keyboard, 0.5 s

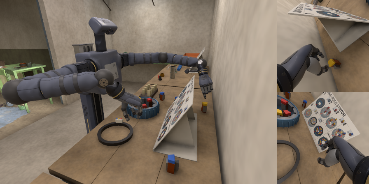R -35 339 568, 0 100 0, 95 0 31, 18, tips 15 24 125, 15 70 126, 6 43 74, -10 40 66, -21 39 60. L 426 387 895, 23 96 -13, 33 4 94, 19, tips 16 -23 124, 15 -71 125, 6 -43 74, -10 -40 66, -21 -39 59. Base. Camera 505, -1 36 93, 100 4 0

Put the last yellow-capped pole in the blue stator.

L> d5 f18 s4 q2
